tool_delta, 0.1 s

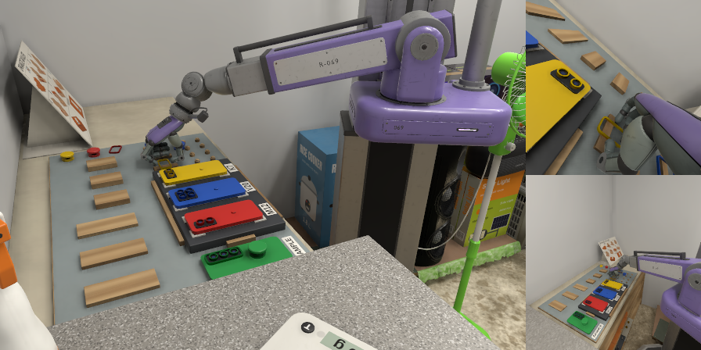R -266 509 1062, 0 100 0, -91 0 -41, 15, tips 17 23 104, 17 72 105, 6 36 86, -8 31 78, -18 32 70. Base. Camera 526, 0 45 89, 100 0 0

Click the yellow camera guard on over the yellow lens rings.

R500500500500500500490t500508500i501494500m500500500r500500500l500500500 B500500500
